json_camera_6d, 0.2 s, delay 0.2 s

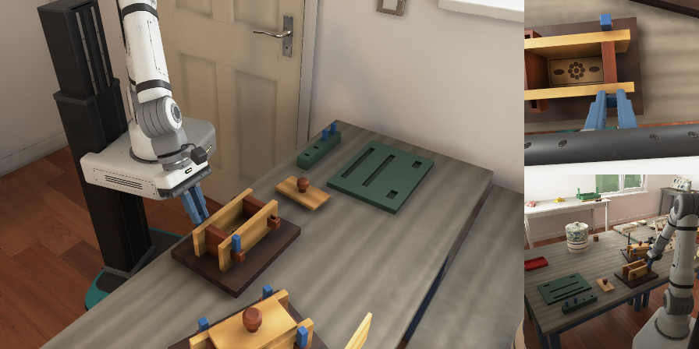R -134 87 930, 30 89 35, -60 46 -65, 13. Base. Camera 723, 0 -81 -58
{"arm": {"position": [-0.134, 0.087, 0.930], "rotation": [0.739, 0.017, -0.673, -0.603, 0.461, -0.651], "gripper": 0.013}, "base": [0.000, 0.000, 0.000]}

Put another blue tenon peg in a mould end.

{"arm": {"position": [-0.134, 0.092, 0.933], "rotation": [0.739, 0.016, -0.673, -0.603, 0.460, -0.651], "gripper": 0.026}, "base": [0.000, 0.000, 0.000]}
